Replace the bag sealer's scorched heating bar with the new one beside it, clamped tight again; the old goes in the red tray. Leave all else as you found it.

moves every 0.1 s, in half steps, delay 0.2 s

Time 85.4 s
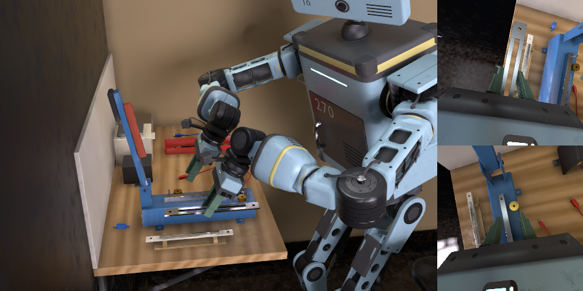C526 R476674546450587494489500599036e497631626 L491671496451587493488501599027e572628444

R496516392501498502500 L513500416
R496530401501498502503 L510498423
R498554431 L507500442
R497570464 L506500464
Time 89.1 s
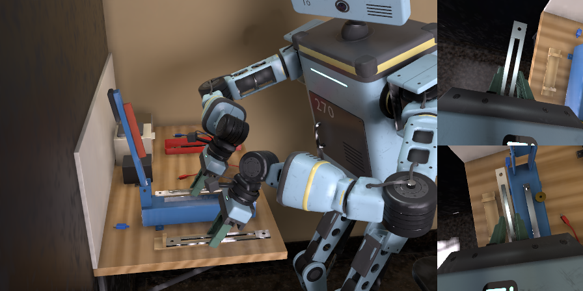C526 R481676535449586494488500599019e498633612 L495671468451587493488501599027e589624432

R512518536
R505522517
R502516505
hold
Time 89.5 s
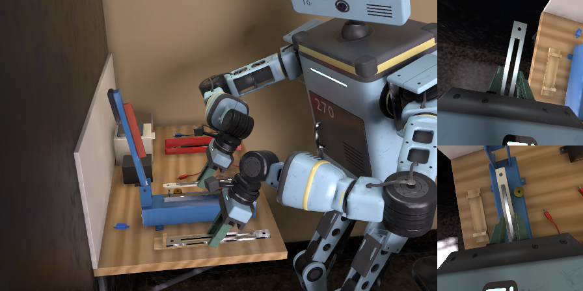C526 R485679546449586494488500599019e498634625 L495671468451587493488501599027e589624432

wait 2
R499502498
R499504498
R502508499
R502510499
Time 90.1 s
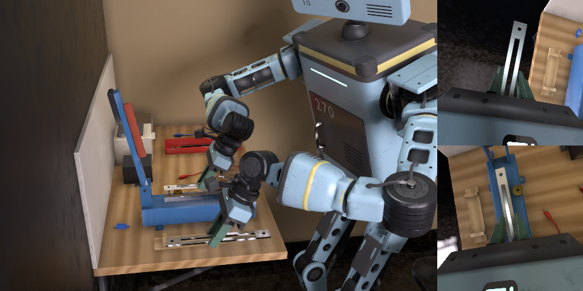C526 R485680546449586494488500599019e499635625 L495671468451587493488501599027e589624432

R500514500
R500516500
R500516500
R500516500
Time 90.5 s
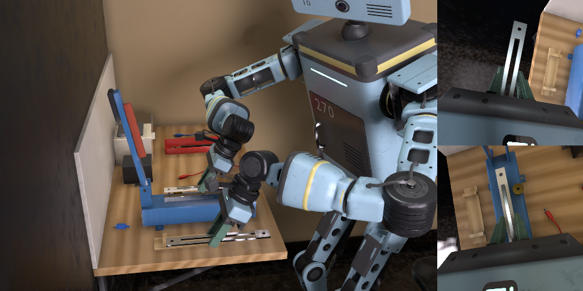C526 R485683546449586494488500599019e499637625 L495671468451587493488501599027e589624432

R500516500
R500512500
R500506500
hold
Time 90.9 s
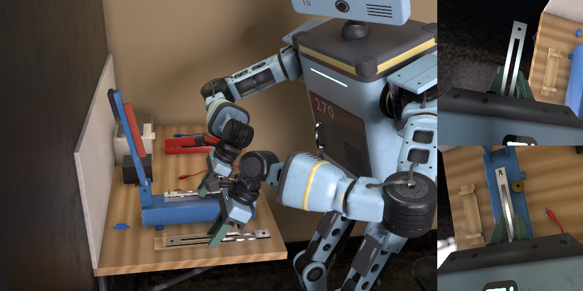C526 R485686546449586494488500599019e500638625 L495671468451587493488501599027e589624432

hold
R500502500500500500517
hold
hold
hold
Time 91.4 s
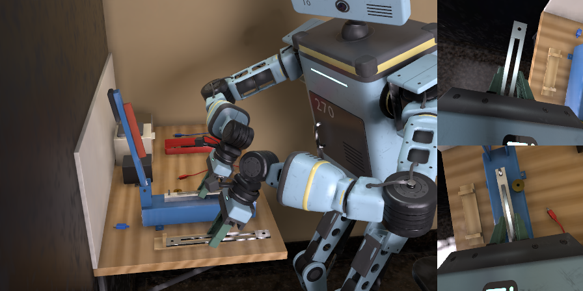C526 R485687546449586494488500599027e500638625 L495671468451587493488501599027e589624432

R500492500 L500498509
R500476500 L496500526
R498458505 L492502552
R495444513e487468510 L489506579
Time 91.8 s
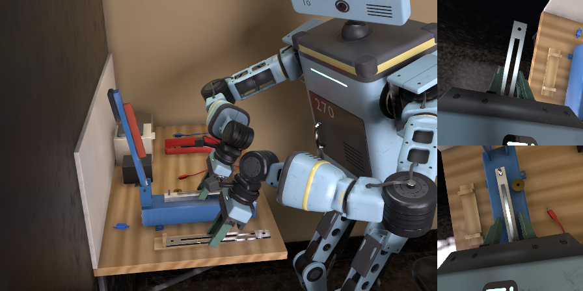C526 R485686546449586494488500599036e500637625 L495671469451587493488501599027e587624433

R490448533 L488506597
R483462556499500498500 L486506602
R477478578501500497503 L485506605e435512551
R472482591501500497500 L486506607
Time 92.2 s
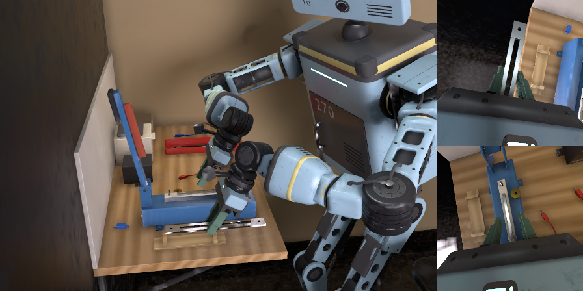C526 R484675551449586494488500599036e498631632 L492672486451587493488501599027e576628441

R471484598 L486504607
R472486600501500497500 L485506605
R473486593 L485506605
R477488582501500497500e531466580 L487506604
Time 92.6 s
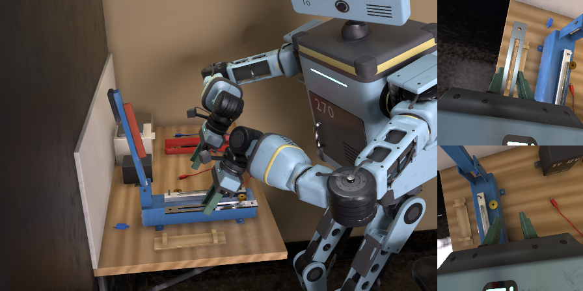C526 R479671568450587494488500599039e500628648 L490674507451587493488501599027e566630451

R482490563 L486506602
R487492541 L486506598
R494496522 L489512588
L491516569
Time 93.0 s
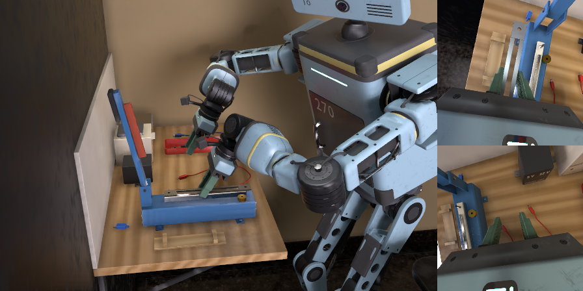C526 R474669587452587494488500599039e508621668 L487675532451587493488501599027e553633472

R500500500 L494524546501500502500
L498526521
L500522504
R500500500
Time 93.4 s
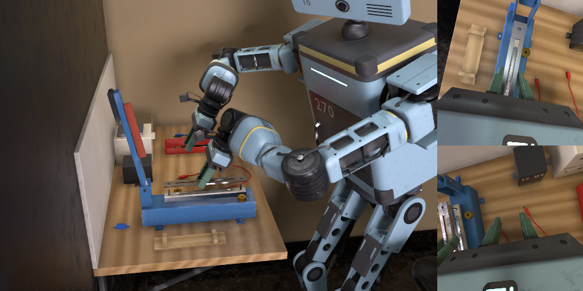C526 R473668589452587494488500599039e508620669 L485679545450586493488501599027e550635481

hold
hold
L500502500
L499506498499500498500
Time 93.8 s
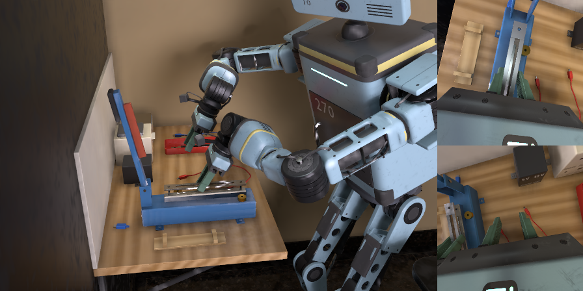C526 R473668589452587494488500599039e508620669 L485681546450586493488501599027e550636482

L499510498
L500510500
L501514502
L500516500
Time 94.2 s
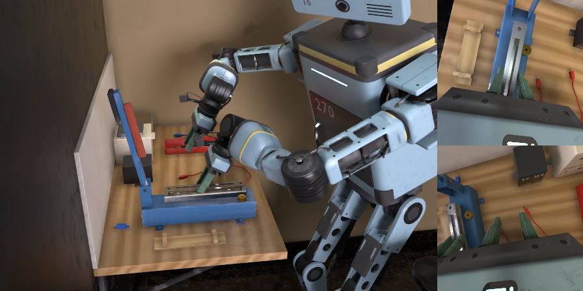C526 R473668589452587494488500599039e508620669 L485683545451587493488502599027e550637482

L500516500
L502514499
L502514499
hold
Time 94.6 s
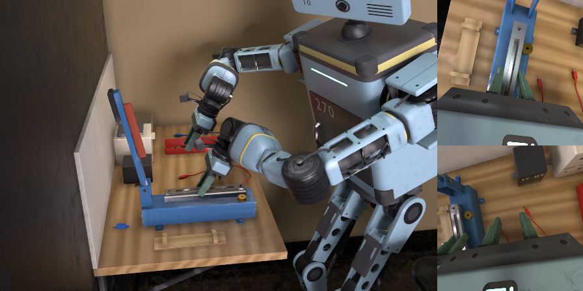C526 R473668589452587494488500599039e508620669 L485686546451587493488502599027e551638483

hold
L499504498500500500515
hold
hold
hold
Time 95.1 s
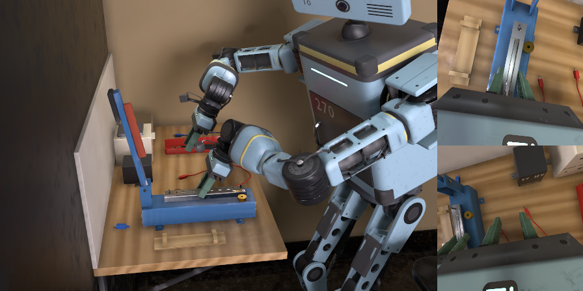C526 R473668589452587494488500599039e508620669 L485687545451587493488502599042e551639482

L500490500
L501472502
L507456501497508497500e488470492
L517448499489522490500
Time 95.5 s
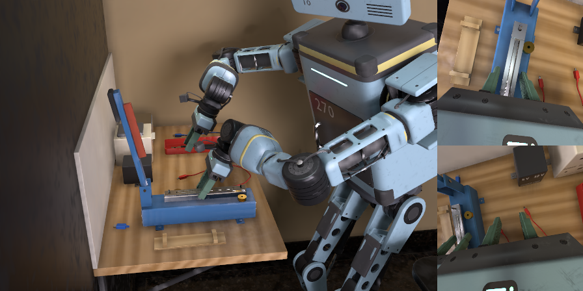C526 R473668589452587494488500599039e508620669 L485685545450586493488502599042e551638482

L531458495481538482500
L542480497476554476500
L549500496477564473500
L550506493479568472500
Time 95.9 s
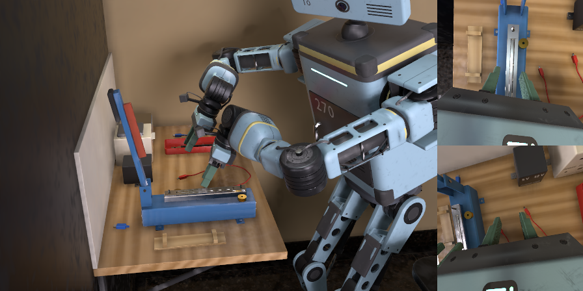C526 R473668589452587494488500599039e508620669 L490676545457590493510512599042e548631480

R499502494503496497500 L551506493479570472500
R498504486508486494500 L552508494482572473500
R495506474516472491500 L550508495488570473500
R493508459523454488500 L550508495491572474500
